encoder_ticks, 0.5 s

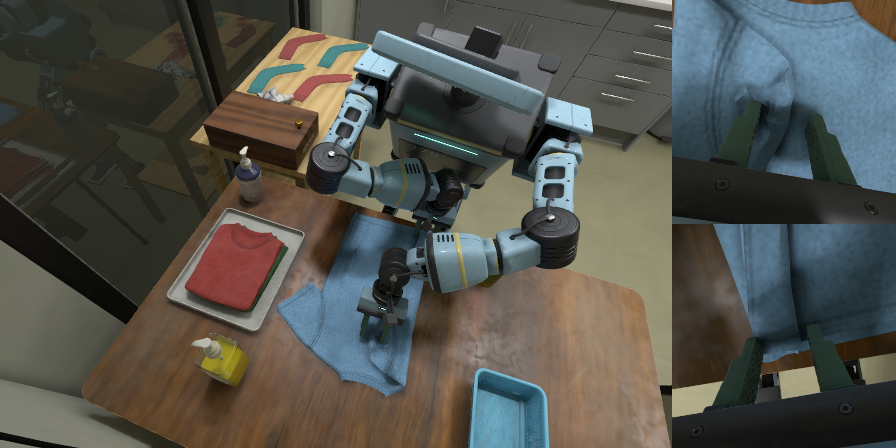R joints 123 1 -101 121 -96 81 -67, 286 44 26, 0 -1 -100, 13 -99 1, 40. L joints 131 6 -117 78 73 -62 89, 644 15 27, 47 5 -88, 13 -99 1, 40. Torso joints 309. Base. Camera 924 11 871, -53 -22 -82, -43 90 4
3450,2064,902,3430,959,2975,1286,40,3542,2111,721,2938,2881,1340,3058,40,309,0,0,2048

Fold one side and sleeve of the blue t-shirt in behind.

3451,2073,900,3437,958,2974,1284,40,3544,2102,718,2928,2887,1343,3056,40,309,0,0,2048
